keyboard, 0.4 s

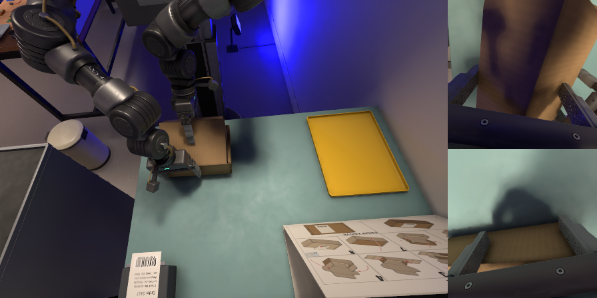R -190 631 267, 12 99 1, -99 12 -3, 100. L -150 571 402, 1 94 -34, 3 -34 -94, 110. Base. Camera 1522, -8 87 49, 100 9 0

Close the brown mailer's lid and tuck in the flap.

L> r11 s14 x1
